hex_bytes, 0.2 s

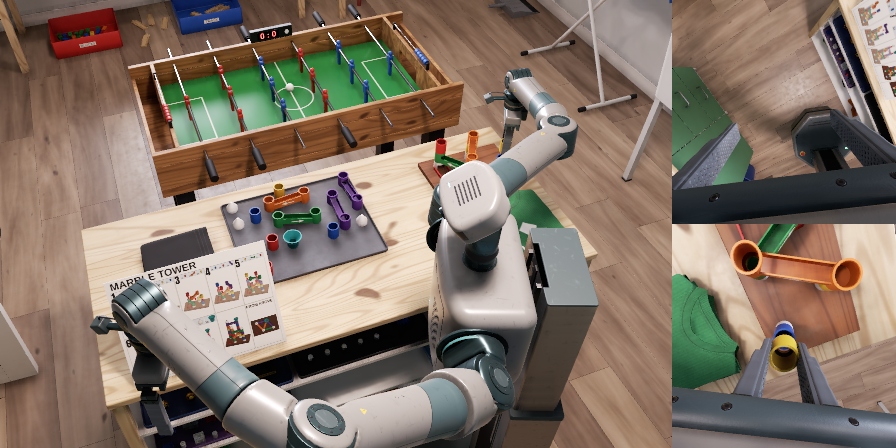R 533 1476 1781, 0 100 0, 17 0 99, 34. L -316 1110 653, 0 100 0, 3 0 100, 128. Base. Camera 1610, -1 72 70, 100 2 0

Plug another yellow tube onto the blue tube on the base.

8037F98B3800800800CF7800800800800800800000800800800
